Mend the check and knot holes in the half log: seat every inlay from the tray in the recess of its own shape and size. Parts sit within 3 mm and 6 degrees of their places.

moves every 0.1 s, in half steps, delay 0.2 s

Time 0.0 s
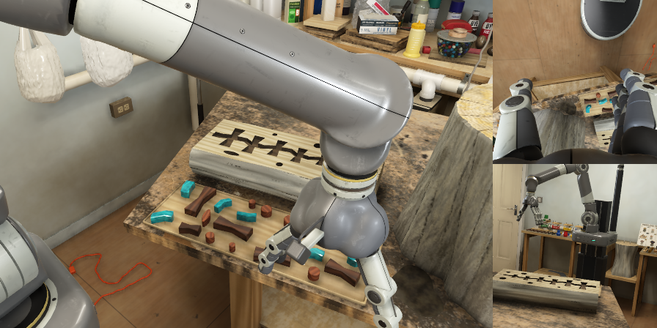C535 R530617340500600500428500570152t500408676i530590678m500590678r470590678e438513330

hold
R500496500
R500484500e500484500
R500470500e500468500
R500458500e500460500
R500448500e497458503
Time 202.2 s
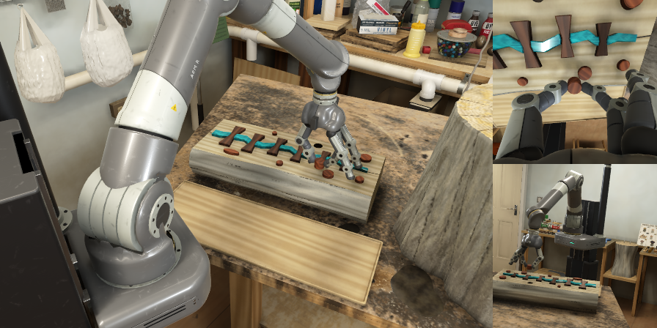C535 R553658489504600497585495448022t500475675i530598675m500521677r470598675e484542436

R518486611503490499500
R517494604503490499500
R513514583503492499500
R509530557
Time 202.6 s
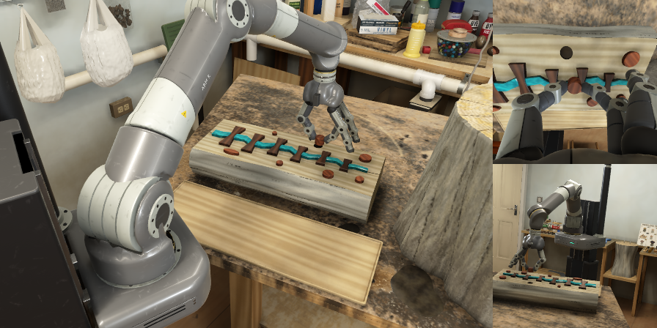C535 R557655514504600497589495455022t500475675i530598675m500521677r470598675e490558446

R507532529503498499500
R503524508
R503512499
R501502498
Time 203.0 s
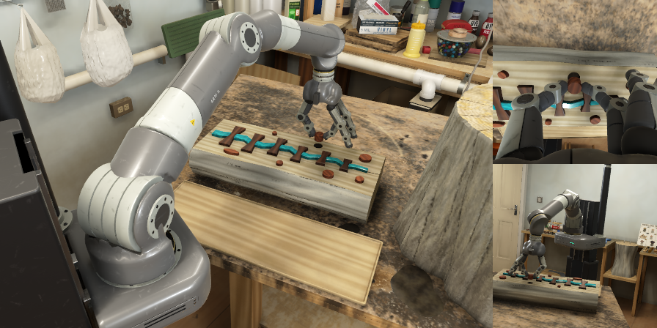C535 R558662522504600498590495457022t500475675i530598675m500521677r470598675e493568450

R500500500
hold
hold
hold
hold
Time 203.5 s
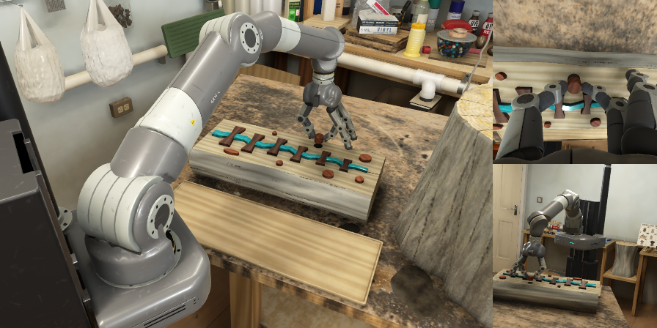C535 R558662522505600498590495457022t500475675i530598675m500521677r470598675e493568450

R500510500
R500520500502500501500
R500520500
R501512498
R500508500
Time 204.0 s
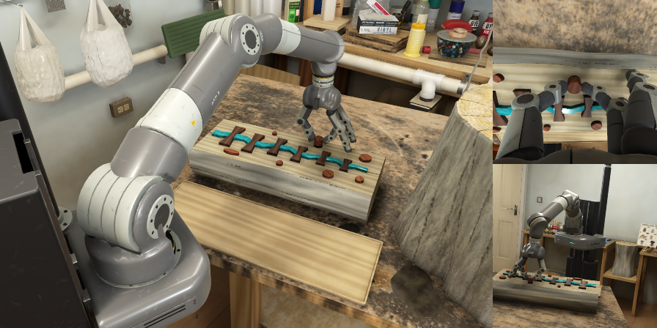C535 R558666522504600499590496457022t500475675i530598675m500521677r470598675e493569450

R500506500
R500504500
hold
hold
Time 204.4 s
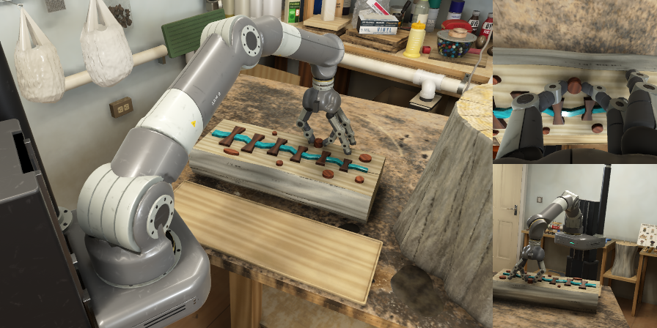C535 R558667522504600499590496457022t500475675i530598675m500521677r470598675e494569451

R500502500t500505499m500493498
Rt500499500m500499500
Rt500498500m500501500
Rt500497500m500503500
Rt500497500m500503500
R500496500
R501482498t500498500
R503468497499500497500i500510494m500502500r500510494
